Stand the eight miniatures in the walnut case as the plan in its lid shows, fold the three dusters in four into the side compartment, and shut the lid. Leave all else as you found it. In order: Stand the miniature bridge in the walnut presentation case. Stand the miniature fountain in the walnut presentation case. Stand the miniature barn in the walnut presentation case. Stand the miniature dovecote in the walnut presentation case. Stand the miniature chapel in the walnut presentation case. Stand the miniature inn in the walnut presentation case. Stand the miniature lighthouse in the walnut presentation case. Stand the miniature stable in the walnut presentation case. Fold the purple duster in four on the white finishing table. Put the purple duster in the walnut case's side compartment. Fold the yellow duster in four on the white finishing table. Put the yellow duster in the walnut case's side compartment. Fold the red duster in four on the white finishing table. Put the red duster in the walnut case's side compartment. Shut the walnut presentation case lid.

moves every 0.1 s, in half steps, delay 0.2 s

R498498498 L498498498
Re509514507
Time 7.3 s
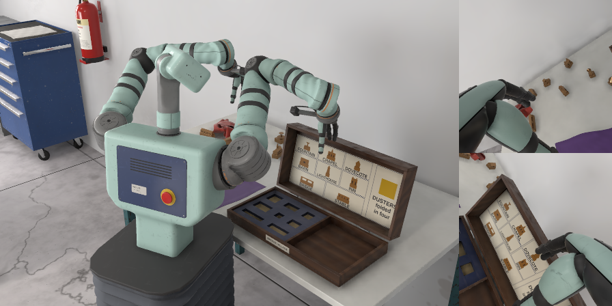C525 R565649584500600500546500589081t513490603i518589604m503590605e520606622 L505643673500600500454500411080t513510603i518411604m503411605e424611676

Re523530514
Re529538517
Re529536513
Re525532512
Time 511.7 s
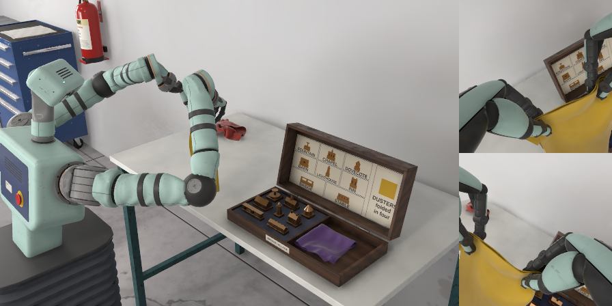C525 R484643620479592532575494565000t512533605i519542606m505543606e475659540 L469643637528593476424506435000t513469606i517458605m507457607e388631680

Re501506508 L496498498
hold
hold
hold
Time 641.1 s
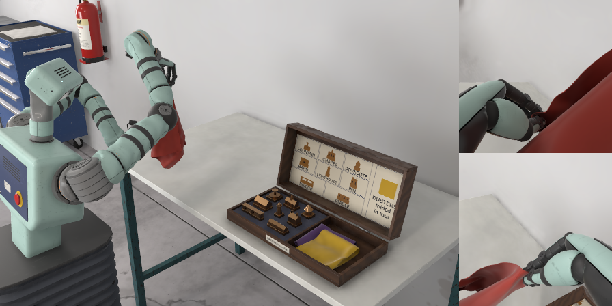C525 R443635688507600506576491565000t512537605i519542606m503541606e445638614 L436686699598517510510500401000t512458601i518453605m503459603e352642713

Lm501506497
L500498498
hold
Lt504479487
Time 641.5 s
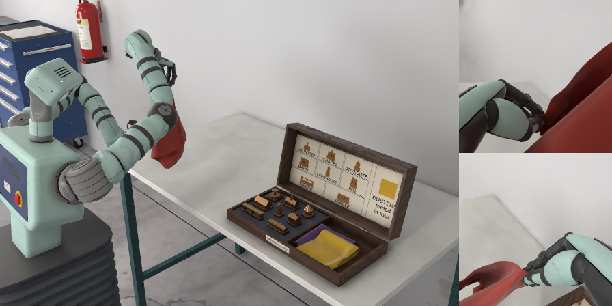C525 R443635688507600506576491565000t512537605i519542606m503541606e445638614 L436685699598517510510500401000t513457601i519454605m503458603e352642713

hold
hold
hold
Lm501507496
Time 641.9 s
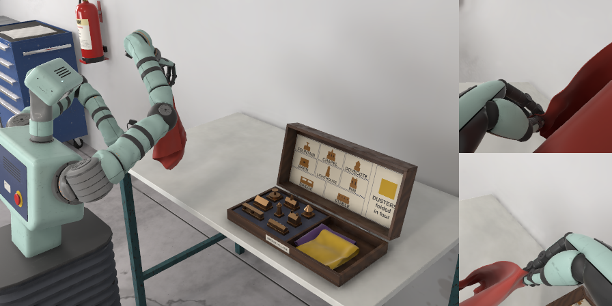C525 R443635688507600506576491565000t512537605i519542606m503541606e445638614 L436685699598517510510500401000t513457601i519454605m503458604e352642713

Lt504479487
hold
hold
hold
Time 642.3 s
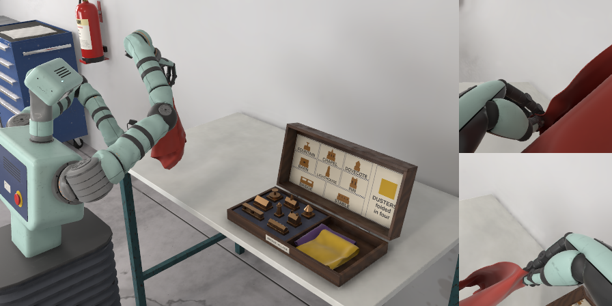C525 R443635688507600506576491565000t512537605i519542606m503541606e445638614 L436685699598517510510500401000t513456600i519453605m504457604e352642713

hold
hold
hold
hold
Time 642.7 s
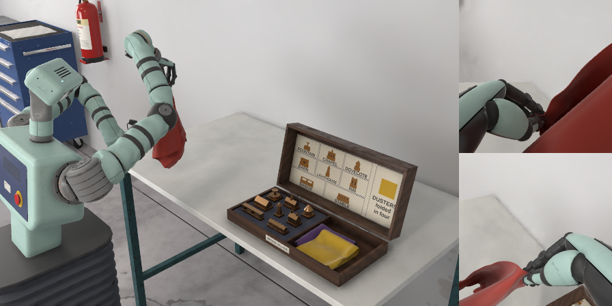C525 R443635688507600506576491565000t512537605i519542606m503541606e445638614 L436685699598517510510500401000t513456601i519453605m504457604e352642713

hold
hold
hold
hold
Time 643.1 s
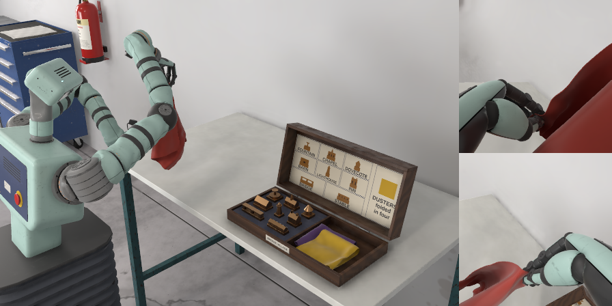C525 R443635688507600506576491565000t512537605i519542606m503541606e445638614 L436685699598517510510500401000t513456601i519453605m504457604e352642713

hold
hold
hold
hold
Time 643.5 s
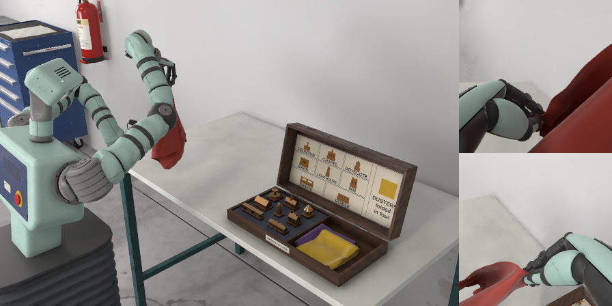C525 R443635688507600506576491565000t512537605i519542606m503541606e445638614 L436685699598517510510500401000t513456601i519453605m504457604e352642713

hold
hold
hold
hold
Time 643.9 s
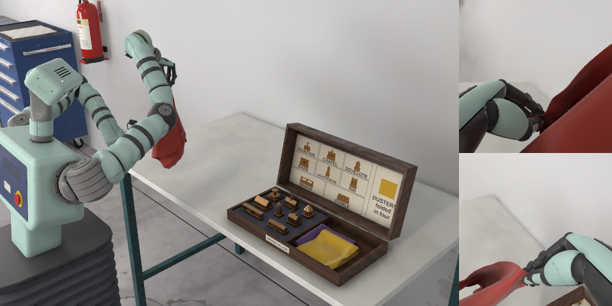C525 R443635688507600506576491565000t512537605i519542606m503541606e445638614 L436685699598517510510500401000t513456601i519453605m504457604e352642713

hold
hold
hold
hold
hold
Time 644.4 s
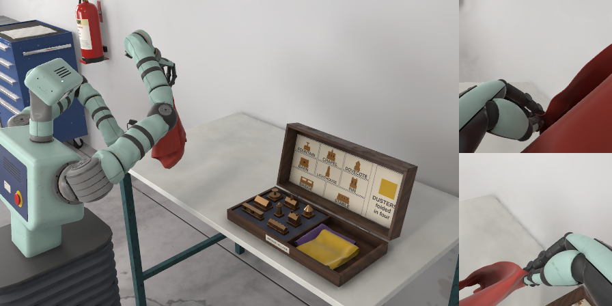C525 R443635688507600506576491565000t512537605i519542606m503541606e445638614 L436685699598517510510500401000t513456601i519453605m504457604e352642713

hold
hold
hold
hold
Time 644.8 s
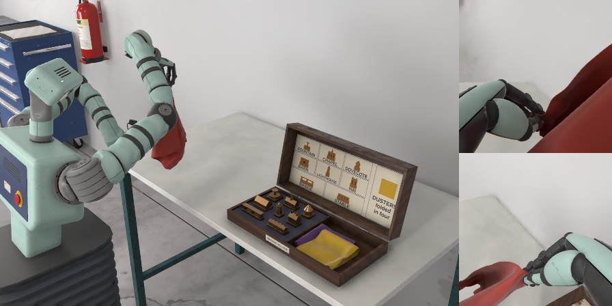C525 R443635688507600506576491565000t512537605i519542606m503541606e445638614 L436685699598517510510500401000t513456601i519453605m504457604e352642713

hold
hold
hold
hold
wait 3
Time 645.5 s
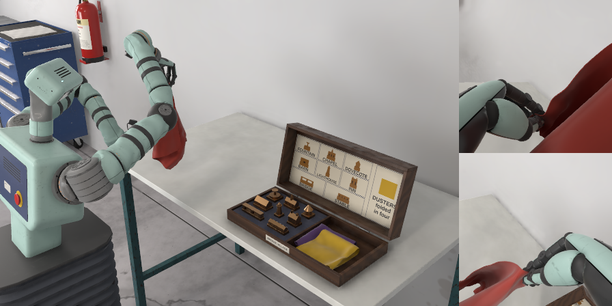C525 R443635688507600506576491565000t512537605i519542606m503541606e445638614 L436685699598517510510500401000t513456601i519453605m504457604e352642713

hold
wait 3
R499498494 L496496500500504500500
Re504498496 L494496501500506502500e481496506
R497498494502500502500 L490494505500510502500e471496509
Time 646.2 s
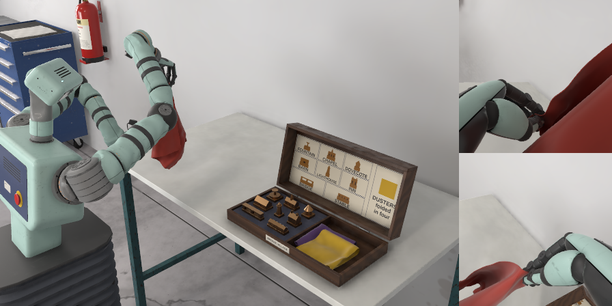C525 R443635688507600506576491565000t512537605i519542606m503541606e445638614 L436685699598517510510500400000t513456601i519453605m504457604e351642713

R495500493e507498495 L485492509502514502500
R495502493502500504500e509498491 L483494513502520504500
R495500493504500504500 L480492516501524506500
R495502493504498504500 L474492520501528506500
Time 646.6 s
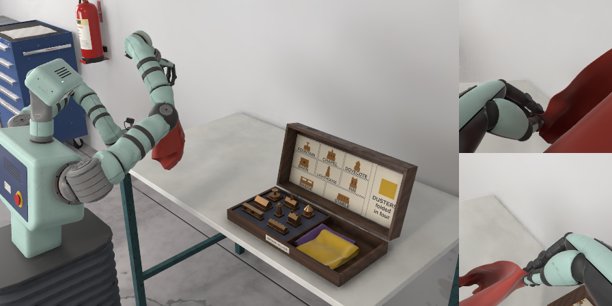C525 R443636687506600507576491565000t512537605i519542606m503541606e447637612 L434685701598519501501500400000t513456600i519453605m504457604e342641716

R495502491504498504500 L472490522501532506500
R495502491503500506500 L472490522501532508500
R495504491503500506500 L472490522503532508500
R495504491504500504500 L474486522505534509500
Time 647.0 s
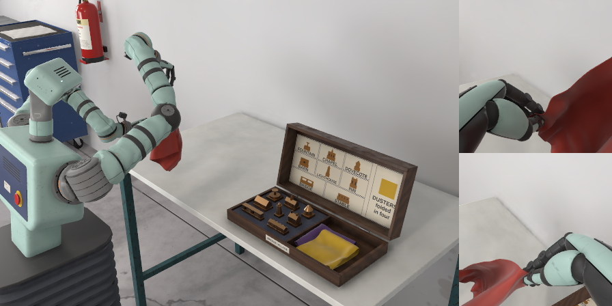C525 R441637687502599510575492565000t512537605i519542606m503540606e449638611 L429684705595523480480501402000t513456600i519453605m504457604e323640718

R493504493504500504500 L476486520505532510500
R495506493505500507500 L476484518507532513500
R495508493 L476484518509532513500
R495506493504498504500 L476484518509530513500
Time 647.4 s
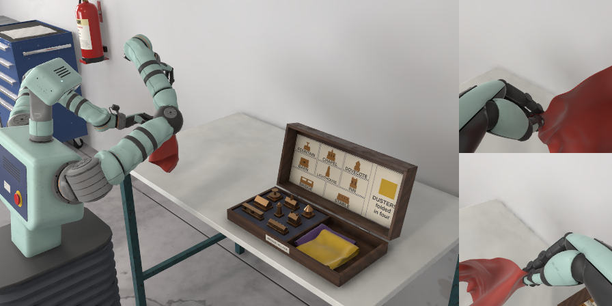C525 R440639686499599513576493565000t512537605i519542606m503540606e451640610 L423682709586531460457502410000t513456600i519453605m504457604e309639715

R493506493505498507500 L476484518509530515500
R493510493505500507500 L476482518511530515500
R490512495505500507500 L474480518515526515500e478518498
R488514497505500507500 L470476519518522518500e480512496
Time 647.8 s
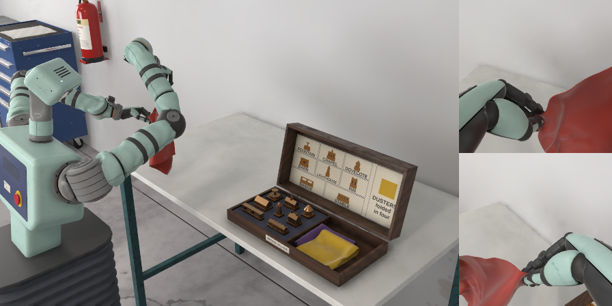C525 R439641686495598517576493565000t512537605i519542606m503540606e453643609 L417680713571543444437502422000t513456600i519453605m504457604e302639713

R488516497505500507500 L468474521520518520500
R486516495507498507500 L468472519520514518500
R486518495507498509500 L468470517522512518500
R486518497507500509500 L467470515522512518500
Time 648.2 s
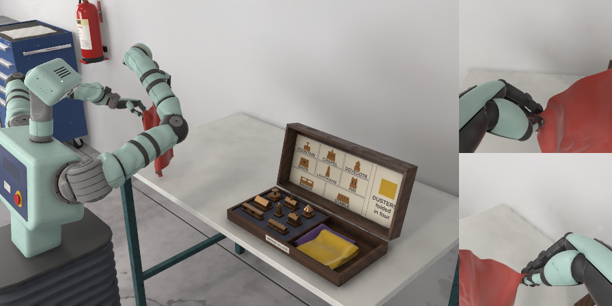C525 R436645686490597521576494565000t512537605i519542606m503540606e454648609 L410676718555559441426502433000t513456600i519453605m504457604e297639712

R486520499507500509500 L469470515522512520500
R482522500507500509500e499536506 L469470515524506520500
R482522502507500509500 L469470515526502520500
R482522504505498507500 L471470511524498520500
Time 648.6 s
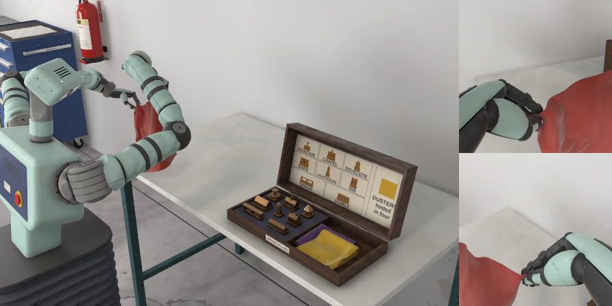C525 R433650686484595526576495565000t512537605i519542605m503540606e455654609 L403671723541575449420502439000t513456600i519453605m504456604e295637710

R482520504505498507500 L475470508524494518500
R484518503507500507500 L477472506523494516500
R484516503505500507500 L479474506521494516500
R486514503506500505500 L484478505517496514500
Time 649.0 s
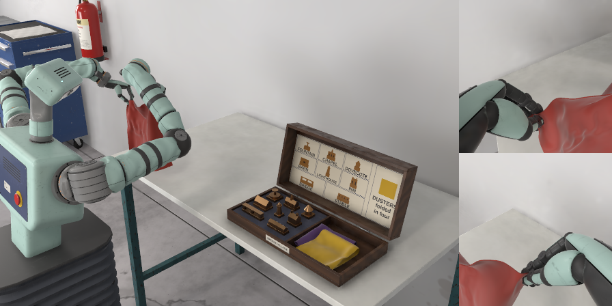C525 R428655688479593530576496565000t512537605i519542605m503540606e455660610 L396665727531588465422503438000t513455600i519453605m504456604e293635708

R488512501506500505500 L486482505515496511500
R490510499 L488484503513496509500
R492508499502500502500 L490484501511498509500
R494504499502500502500 L492488499507498507500
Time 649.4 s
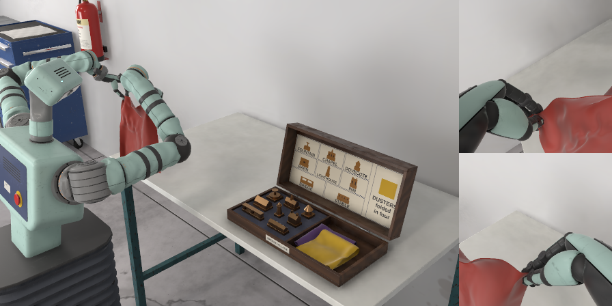C525 R426659690475591534576496565000t512537605i519542605m503540606e455663610 L392662729523595477424503435000t513455600i519453605m504456605e292634708

R496502498502500502500 L494492499506498505500
R498500498
hold
hold
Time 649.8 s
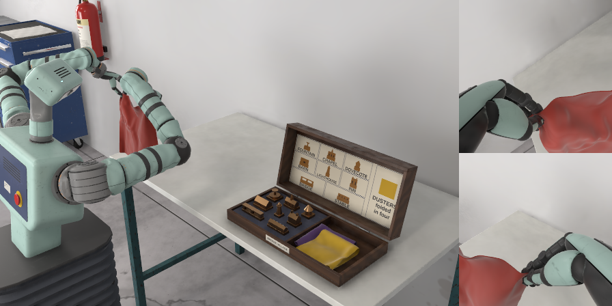C525 R424660690474590535576496565000t512537605i519542605m503540606e454665610 L390660730520597483425504434000t513455600i519453605m504456605e293633707

hold
hold
hold
hold
